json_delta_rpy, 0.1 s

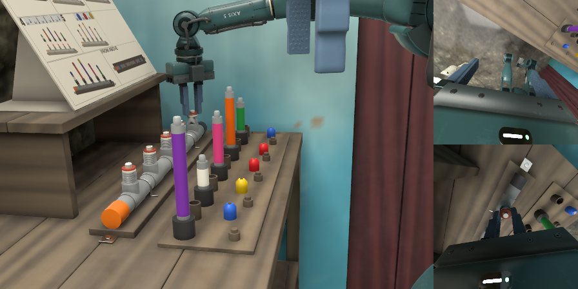R 500 -550 97, 0 0 -100, -88 -48 0, 23. L 367 225 321, 0 0 -100, 0 -100 0, 110. Base. Camera 453 629 365, -1 -96 -29, -100 2 -4

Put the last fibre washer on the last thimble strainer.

{"right": {"grip": 0.35}}
